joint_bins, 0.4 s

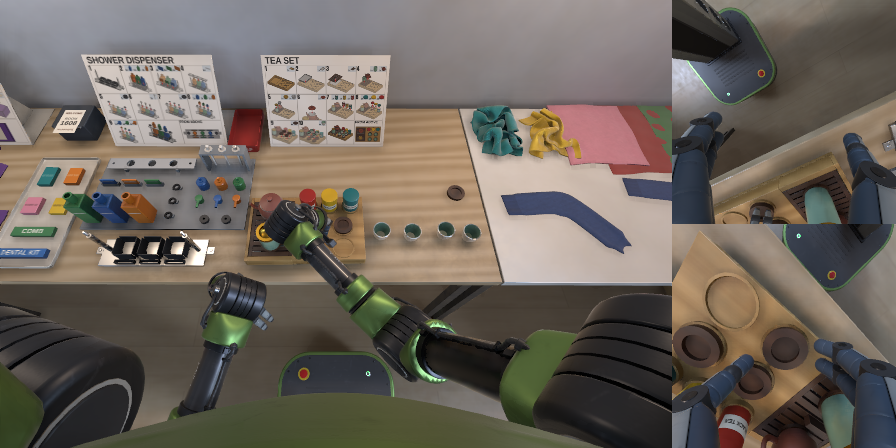R joints -44 14 83 -40 -93 -97, 470 61 876, 0 0 -100, -74 67 0, 66, tips 0 -42 146, 12 40 146, -12 42 146. L joints -17 -33 134 -37 -87 -111, 282 230 917, 0 0 -100, 58 82 -1, 126, tips 0 75 145, 12 -74 146, -12 -74 146. Torso joints 707. Base. Head 0 62. Camera 96 1 1694, 47 0 -88, 0 -100 0

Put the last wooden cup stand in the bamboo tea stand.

130 128 135 128 124 123 149 128 125 128 128 132 128 128 131 128 128 128 128 128 128 128 255 128 128 128 128 128 128 128 128 128 128 128 128 128 128 128
